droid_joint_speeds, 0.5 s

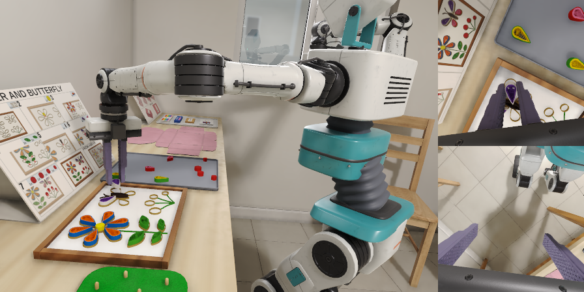R joints -16 138 44 123 -41 80 -125, 312 -203 273, 0 0 -100, 0 100 0, 128. L joints 105 87 -113 84 -88 82 -10, 379 587 47, 0 0 -100, -11 -99 0, 22. Torso joints 320. Base. Camera -318 856 370, 71 -65 -28, -65 -75 9

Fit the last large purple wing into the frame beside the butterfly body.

[0.00, 0.00, 0.00, 0.00, 0.00, 0.00, 0.00, 0.00, -0.04, 0.00, -0.02, 0.00, 0.00, -0.05, 0.05, 0.87, 0.000, 0.000, 0.000, 0.000]
